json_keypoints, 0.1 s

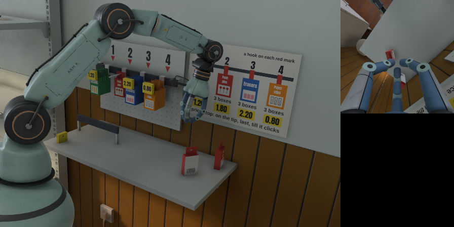R 439 -269 205, -19 14 -97, 97 20 -16, 13, tips 0 -15 146, 12 8 147, -12 7 146. Base. Camera -575 -799 626, 81 48 -34, 53 -85 6
{"arm": {"points": [462.2, -285.7, 321.5, 423.3, -272.6, 207.6, 455.1, -266.2, 202.2], "thumb": [0.0, -14.5, 146.1], "index": [12.2, 7.6, 146.7], "middle": [-12.5, 7.4, 146.4]}, "base": [0.0, 0.0, 0.000]}

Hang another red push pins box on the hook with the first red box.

{"arm": {"points": [467.3, -328.9, 281.5, 422.7, -307.7, 170.9, 454.2, -307.5, 163.0], "thumb": [0.0, -14.6, 146.1], "index": [11.6, 7.1, 146.7], "middle": [-12.5, 7.6, 146.4]}, "base": [-0.2, 0.2, 0.000]}
